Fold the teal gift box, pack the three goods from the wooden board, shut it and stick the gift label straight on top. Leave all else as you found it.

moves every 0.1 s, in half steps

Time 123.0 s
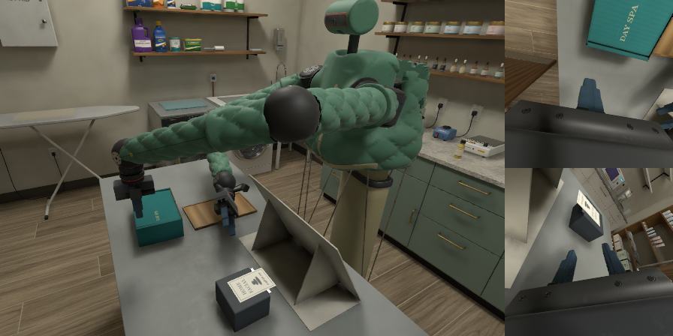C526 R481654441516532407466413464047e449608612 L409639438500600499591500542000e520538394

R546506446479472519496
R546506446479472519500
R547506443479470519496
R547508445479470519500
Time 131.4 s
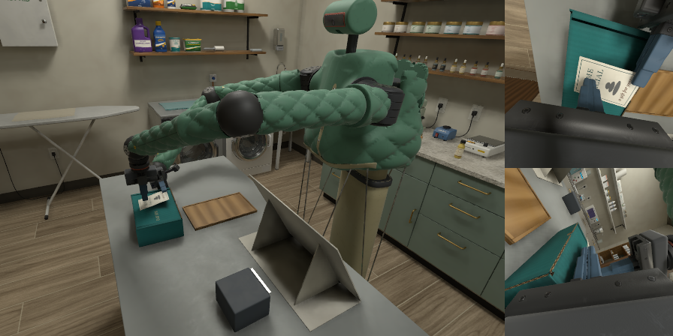C526 R410654500543499410484402493000e445584640 L395656487500600499591500542000e494548424

L511536500e486542518
L504524500
R504496500500500500513 L503514501
R504494500
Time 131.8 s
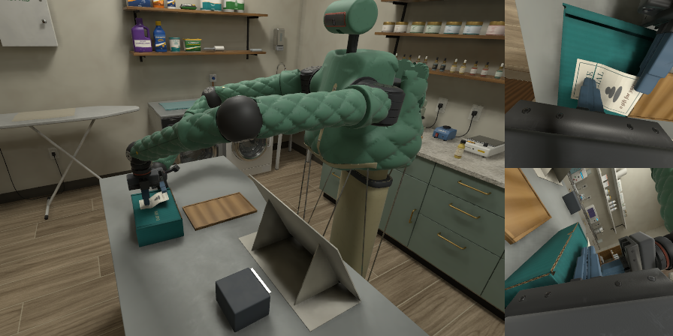C526 R410654500543499409484402493010e445585640 L395660488500600500591501542000e493551425

R506492500
R514492503 L504508499
R523494508
R528494517
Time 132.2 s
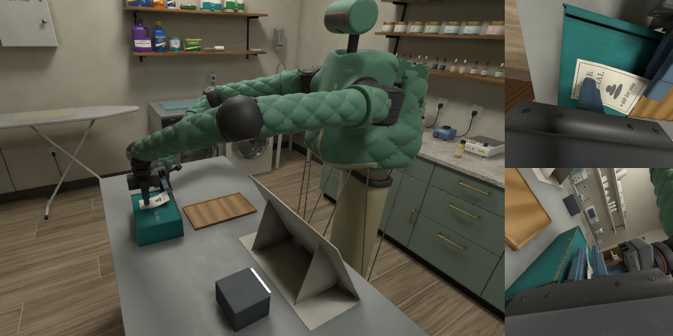C526 R413653501543499409484402493013e446584642 L395660488499600500591501542000e493551425

R528494523500500500507
R532492537
R531492548501500502505 L504504499502500499510
R524488551e506488532 L509494501
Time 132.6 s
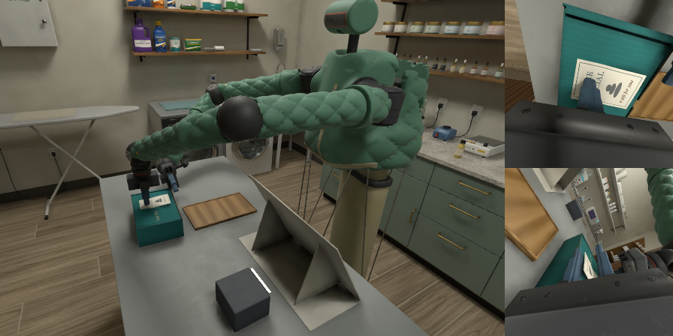C526 R419652510542500409484402493025e448583652 L395660488500600500591500542006e493551425

R514484546500500500505e506488526 L514484503500500500530
R510480541 L530480512
R510482543500498500515 L546478519e501494497
R507478545 L551490521e503498497
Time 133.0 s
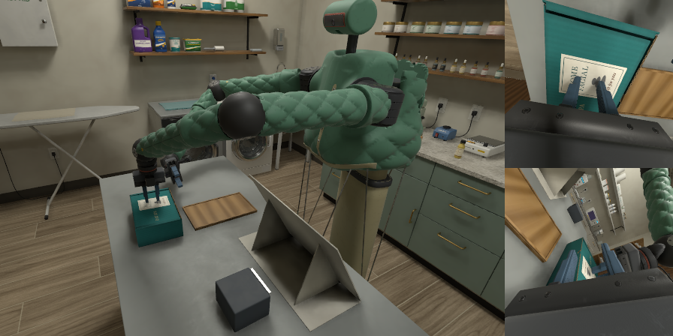C526 R421649519543499410484402493045e450579660 L402657491499600500591501542030e495548422

R497474548500500500515 L543498516e497506503
R491472549 L524508508e491520510
R491476544 L510514503e490526513
R496484527 L502518499e489526515
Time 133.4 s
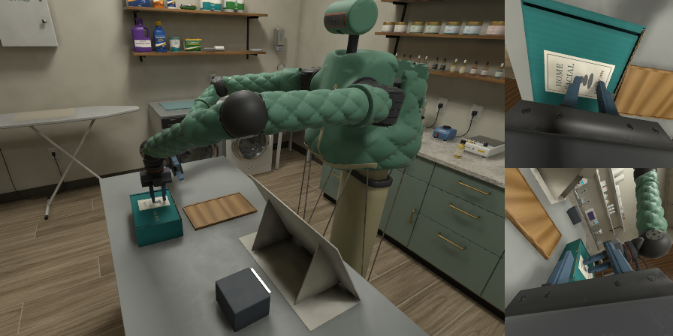C526 R419644529542499409484402493060e453575668 L406659492500600500591500542030e496547421

L502516499e489526515
L504508499
L504510499
hold
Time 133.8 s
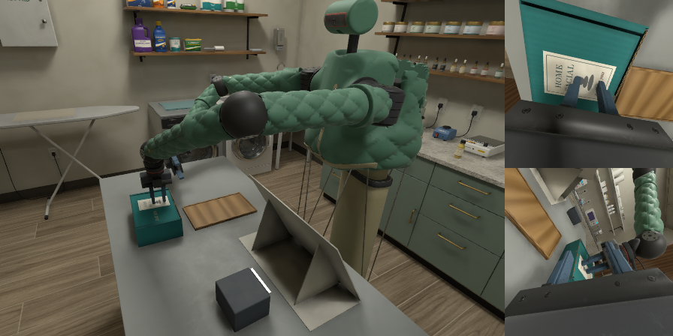C526 R419644529542499409484402493060e453575669 L406660492499600500591501542030e496548422

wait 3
R501496497
hold
hold
R502498499
hold
R502498499500500500513 L504504499
L504482499
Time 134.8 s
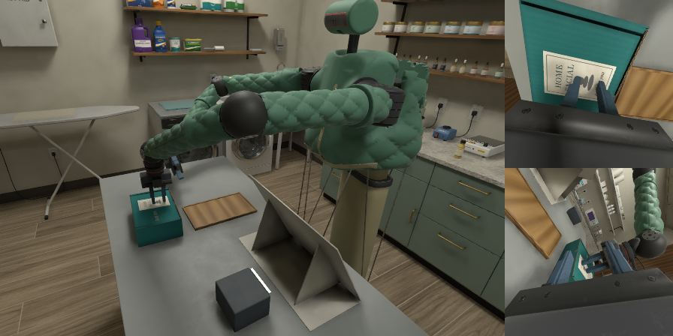C526 R419644529542499409484402493060e453575669 L406660492499600499591501542030e496548422

R504496499500500500527 L507456495502500499508
L516434481e511480485
R506494498501500502513 L531434462500500500524e523472472
L547442439e535476457
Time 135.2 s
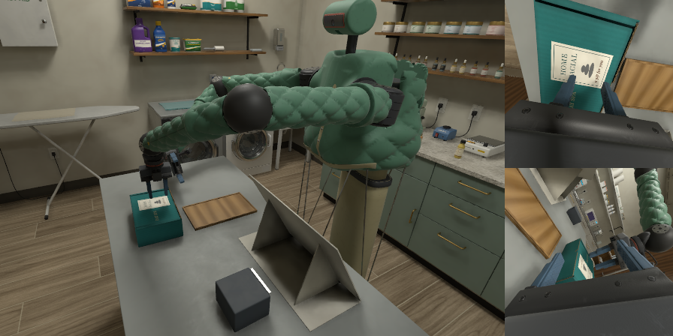C526 R419644529542499409484402493100e453575669 L408650489499600500591501543054e500541416

L556454423500500500515e547484443
R502498499 L559462415e555486438
L559464415501500497515e555488442
L559464415e557492443
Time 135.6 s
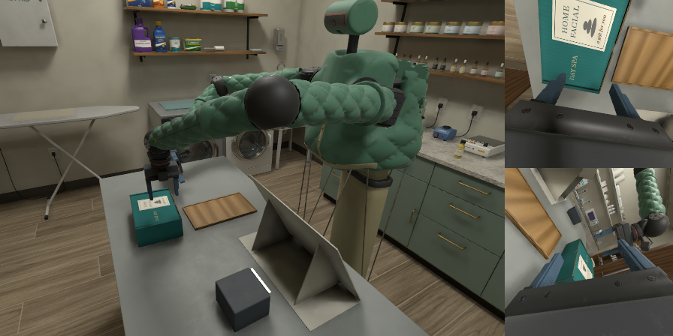C526 R419644529542500409484402493100e453575669 L420642472499600500591501542084e513535402

L559462415500500500516e562490444
L562466416e563492448
L558464422e561494453
L538478449e533502474
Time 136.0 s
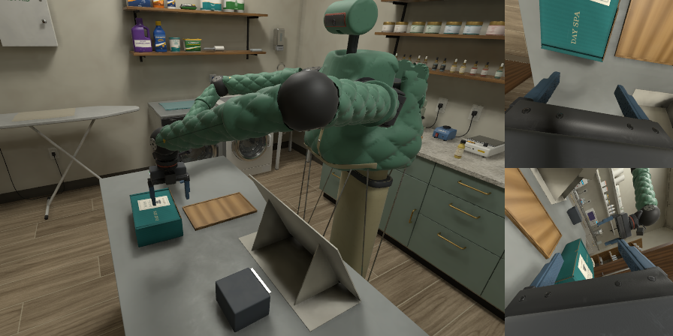C526 R419644529542500409484402493100e454575669 L431635455499600500591501543100e529531388

L514490480
hold
hold
hold
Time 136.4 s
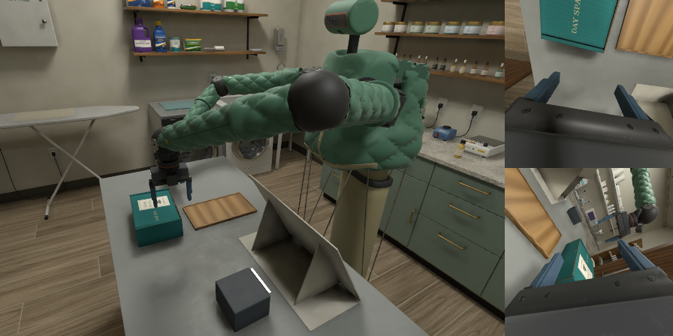C526 R419644528542500409484402493100e453575669 L433634452499600500591500542100e532530387

hold
R506494500 L506494500
R507494502
hold
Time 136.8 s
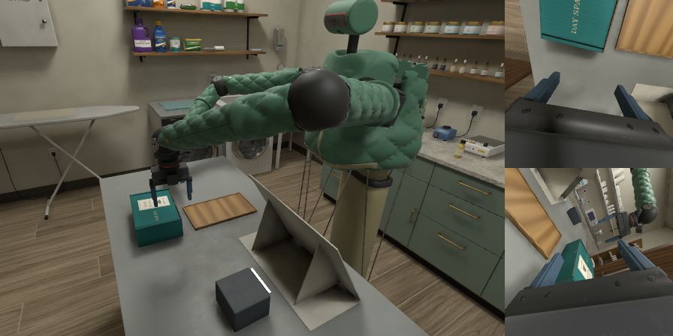C526 R419644529542500409484402493100e454574669 L433634452499600500591500543100e532530387

hold
hold
R502498499
hold
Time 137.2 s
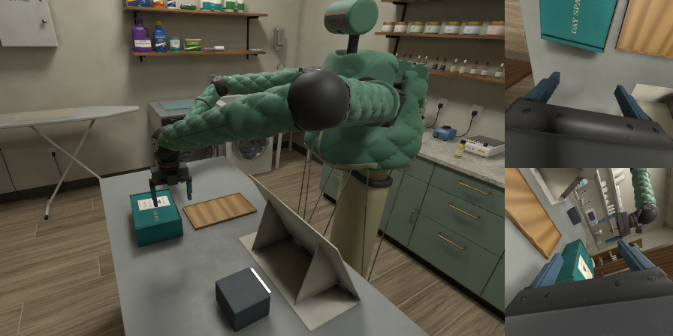C526 R419644529542500409484402493100e454574669 L433634452500600500591500543100e532530387

L504496500
hold
hold
hold
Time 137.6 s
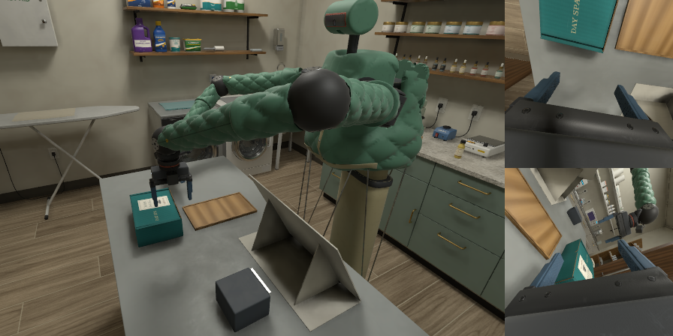C526 R419644529542500409484402493100e454574669 L433634452499600500591500543100e532530387

hold
hold
hold
hold
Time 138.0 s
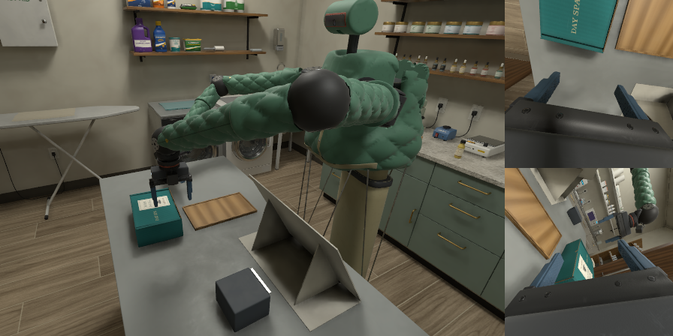C526 R419644529542500409484402493100e454575669 L433634452500600500591500543100e532530387

hold
hold
hold
hold
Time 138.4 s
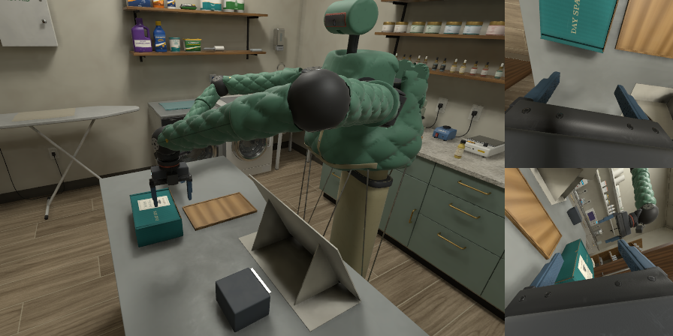C526 R419644529542500409484402493100e454575669 L433634452500600500591500543100e532530387

done
